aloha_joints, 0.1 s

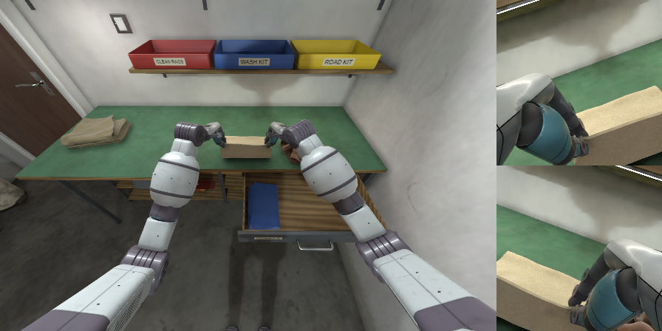R joints 50 24 -28 100 23 -65 37, 815 -102 915, 20 28 -94, 98 0 21, 0, tips 20 47 153, 30 64 155, 4 62 154. L joints 45 12 -12 100 19 -70 20, 816 127 913, 20 -28 -94, -98 0 -20, 0, tips 22 -51 154, 28 -67 155, 6 -65 154. Torso joints 499. Base. Head 0 49. Camera 181 0 1464, 66 0 -75, 0 -100 0
[0.780, 0.215, -0.207, 1.750, 0.333, -1.220, 0.353, 0.00, 0.022, -0.051, 0.154, 0.028, -0.067, 0.155, 0.006, -0.065, 0.154, 0.880, 0.426, -0.496, 1.752, 0.402, -1.130, 0.651, 0.00, 0.020, 0.047, 0.153, 0.030, 0.064, 0.155, 0.004, 0.062, 0.154, 0.499, 0.000, 0.000, 0.000, -0.001, 0.848]

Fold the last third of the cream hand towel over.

[0.860, 0.206, -0.213, 1.664, 0.363, -1.308, 0.355, 0.00, 0.026, -0.086, 0.137, 0.029, -0.042, 0.144, 0.007, -0.053, 0.148, 0.956, 0.404, -0.502, 1.666, 0.476, -1.208, 0.627, 0.00, 0.025, 0.082, 0.137, 0.028, 0.042, 0.145, 0.007, 0.051, 0.149, 0.499, 0.000, 0.000, 0.000, 0.000, 0.848]
